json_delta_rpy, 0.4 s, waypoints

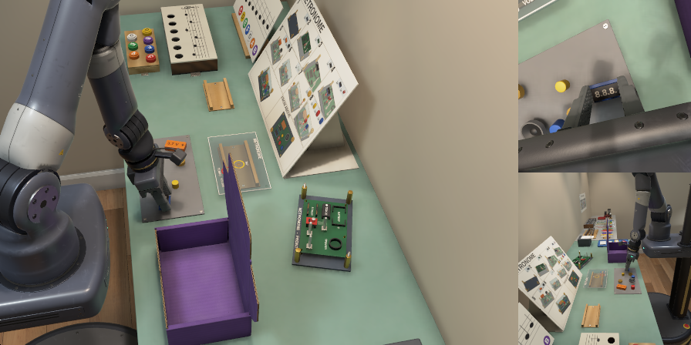R 299 205 29, 27 -3 -96, -13 -99 0, 37. Base. Camera 290 -728 1054, 16 68 -71, 98 -21 3

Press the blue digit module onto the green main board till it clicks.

{"arm": {"position": {"x": 16.2, "y": 1.4, "z": 17.4}, "rotation": {"roll": -0.8, "pitch": -2.1, "yaw": 0.5}, "grip": 0.00}, "base": {"forward": 0.1, "left": 0.0, "turn_left": 0.0}}
